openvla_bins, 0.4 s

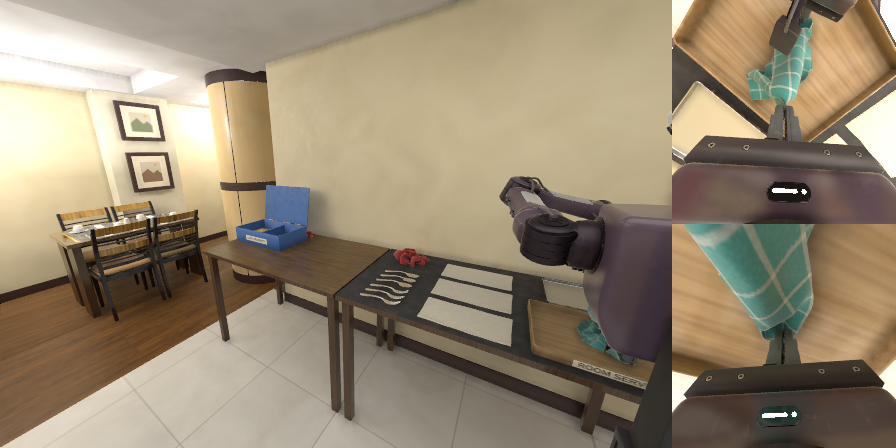R 909 415 786, 3 95 31, 99 2 -15, 2. L 908 235 908, 4 99 15, -99 6 -10, 3. Base. Camera 656, -3 -96 -26

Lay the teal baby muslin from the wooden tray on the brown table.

129 99 119 130 119 126 0 125 125 127 128 126 128 12 128 128 128
